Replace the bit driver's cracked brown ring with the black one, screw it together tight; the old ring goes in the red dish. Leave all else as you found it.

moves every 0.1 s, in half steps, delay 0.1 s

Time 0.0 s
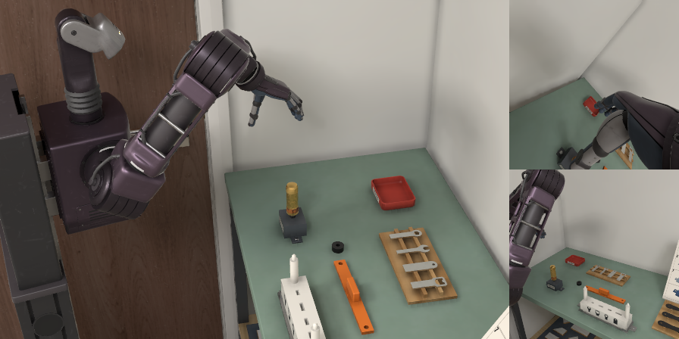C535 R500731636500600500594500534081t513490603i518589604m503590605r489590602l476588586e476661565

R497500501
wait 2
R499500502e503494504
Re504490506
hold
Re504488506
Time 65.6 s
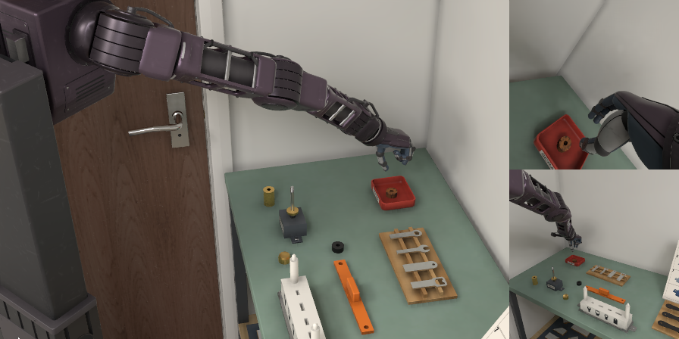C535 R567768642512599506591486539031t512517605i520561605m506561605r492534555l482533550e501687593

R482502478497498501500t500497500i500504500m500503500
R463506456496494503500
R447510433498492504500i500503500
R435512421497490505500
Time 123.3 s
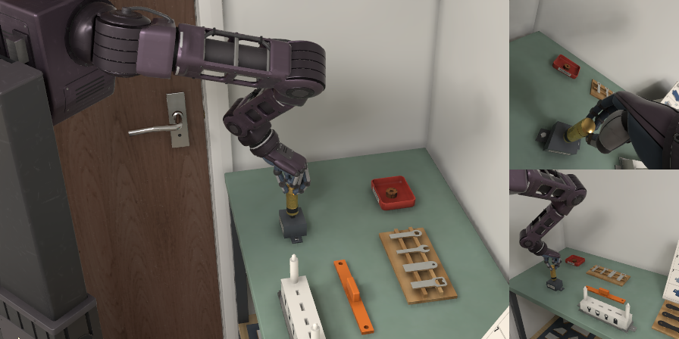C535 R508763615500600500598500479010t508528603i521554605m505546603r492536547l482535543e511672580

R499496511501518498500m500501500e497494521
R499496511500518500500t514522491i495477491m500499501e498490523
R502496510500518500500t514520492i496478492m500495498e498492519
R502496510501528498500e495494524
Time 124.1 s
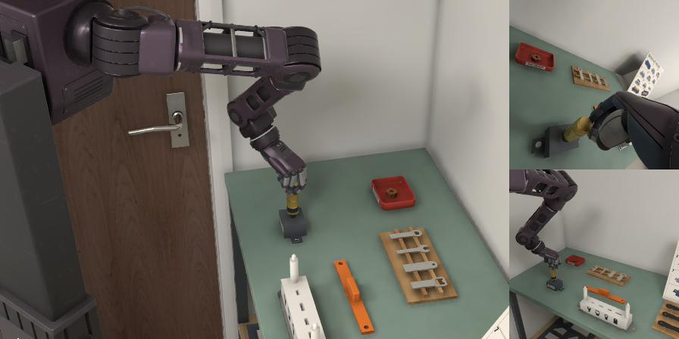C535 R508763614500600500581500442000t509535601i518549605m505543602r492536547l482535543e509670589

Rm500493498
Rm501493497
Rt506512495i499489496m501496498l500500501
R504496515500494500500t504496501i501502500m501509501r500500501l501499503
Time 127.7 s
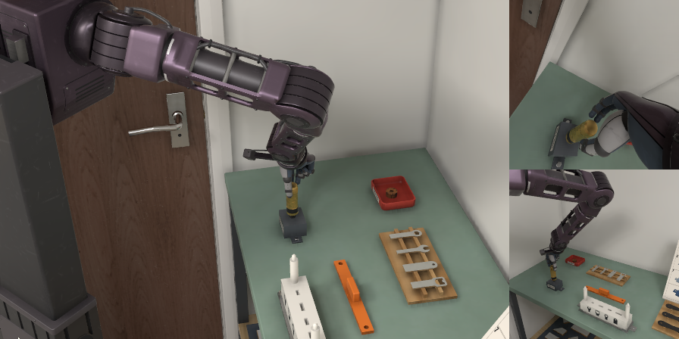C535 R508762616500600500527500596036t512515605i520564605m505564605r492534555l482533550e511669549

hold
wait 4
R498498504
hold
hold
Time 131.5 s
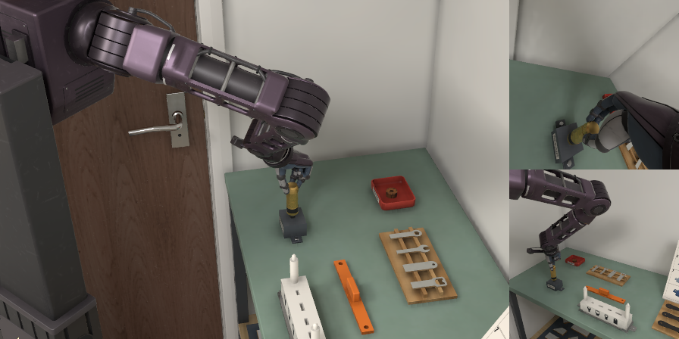C535 R508762617500600500569500572017t512524604i520552604m506556605r491535547l482535543e509675551

R502500501499512497500
R503498499501510498500
R503498499500510500500
R503500499500512500500
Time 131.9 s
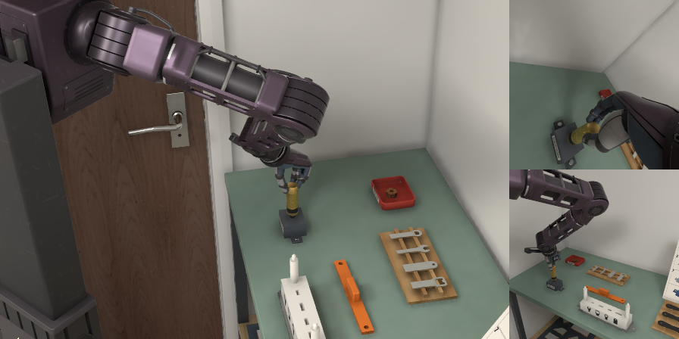C535 R508762617500600500575500566017t511524605i520551604m506556605r492536547l482535542e509676552

R503500499500518500500
R501498498498524499500t508527489i498492497
R503498499498528499500
R500500500500490500500
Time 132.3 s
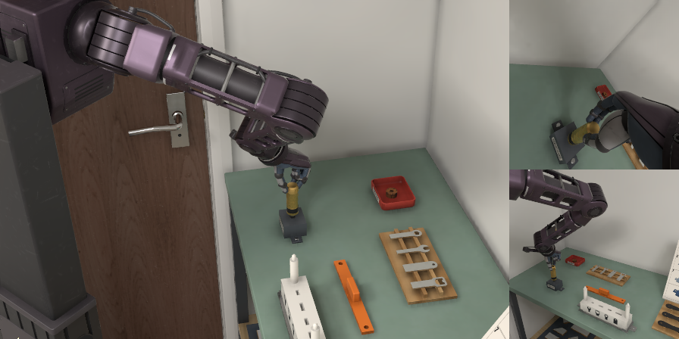C535 R508762617500600500583500556017t511524604i520551604m507556606r492536547l482535542e509678554

hold
hold
R500500500
hold
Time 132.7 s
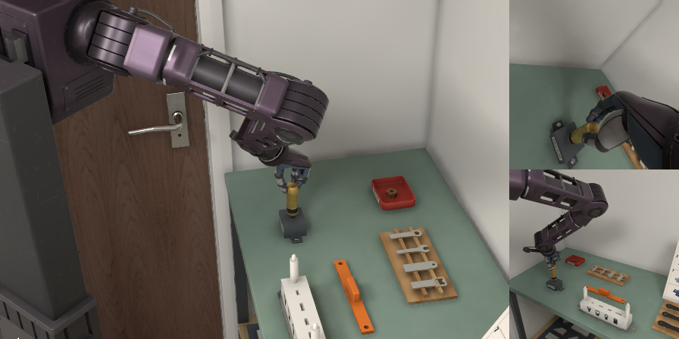C535 R508762617500600501580500560017t512524605i520552604m506556605r492536547l482535542e509677553

R500500500500502500500t507529488i498491497m498483492
R501500498500506500500t507529487m498482492
R501500498498510499500
R502500496498514499500
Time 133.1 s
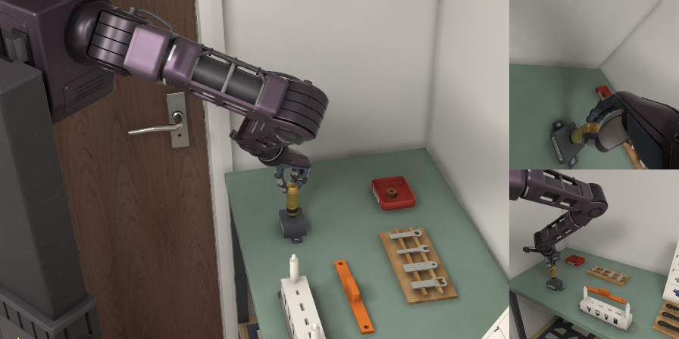C535 R508763617500600501581500558017t512525605i520552605m505556605r492536547l482535542e509678553

R503500495498514499500t501525489m499482491
R500500491498510499500t495517492i499492497m500485494
R496500489500508500500t494512495
R493500490500508500500i499490496
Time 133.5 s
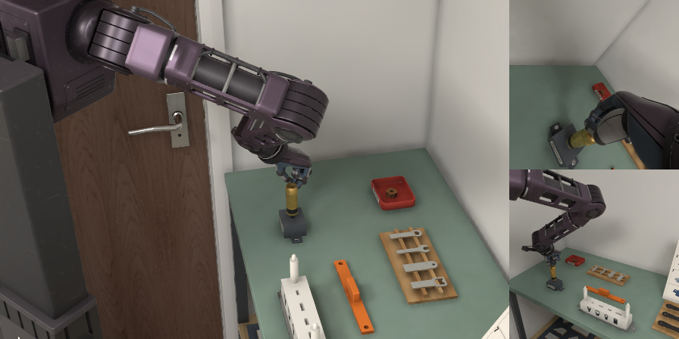C535 R509763618500600500586500551000t522543598i519549604m505549603r492536547l482535542e508679554

R493500490498508499500t495511495i498488496m498488495
R494500493498508499500t495512494
R495500491499512502500m498487494
R493502490499518502500t496512493i498487495m500486493
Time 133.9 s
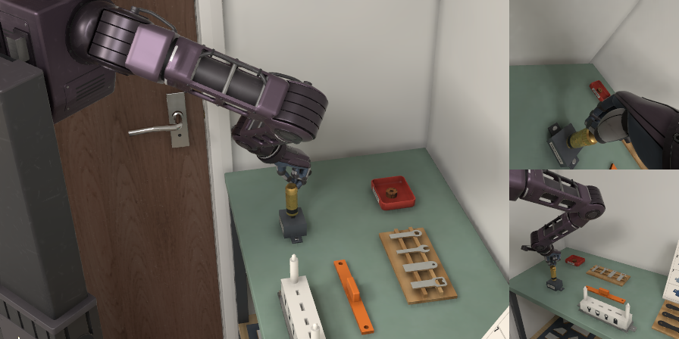C535 R509762618501600501589499546000t521544599i519549605m505549605r492536547l482535542e508680555

R493502490498522499500e500506515
R492502489498524499500i499486495
R491502491497524501500t495513493
R491502491497524501500t495514492
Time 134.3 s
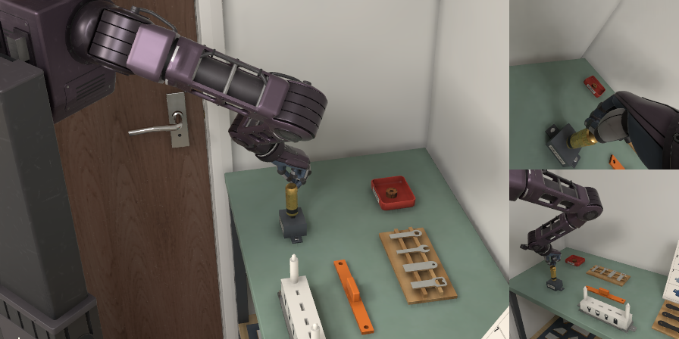C535 R509762618501600501595499533000t521544599i518548605m509549605r492536547l482535542e508681557

R491502491499518502500m496486493
Ri497485494
hold
Rm496486493
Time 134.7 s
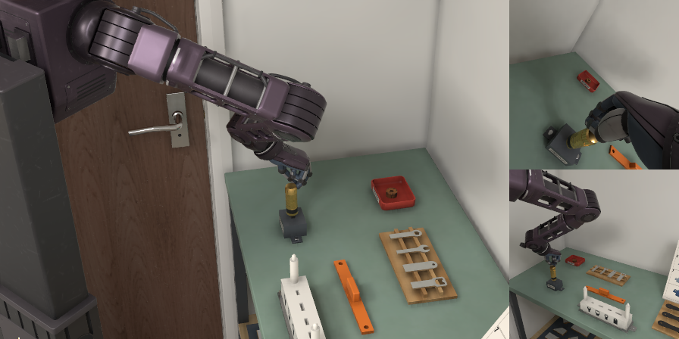C535 R509762618500600501598499520000t521544599i520549605m509549605r492536547l482535542e508682559

hold
R496498498500500500500
hold
Rt497514492
Rm496488494
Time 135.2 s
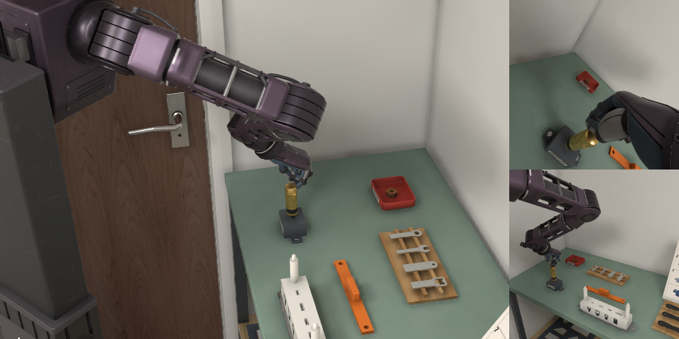C535 R510762618501600501598499520000t519545599i519549606m508546604r492536547l482535542e508682559

R496498500500500500500
hold
Rm501489494
Rt498513492i498485494
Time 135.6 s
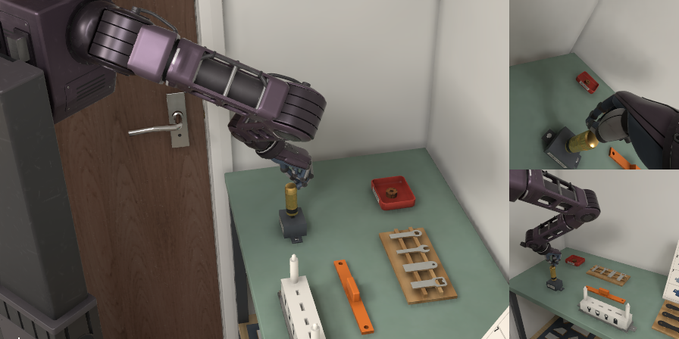C535 R510762619501600502598499520000t518545599i519549606m502544603r492536547l482535542e508682559

hold
Rt497508493i498488495m500493495r500500501l500500501
Rt496493500i499499499m500503499r500498502l501498502
Rt495475504i501511501m501515502r500498505l501499504
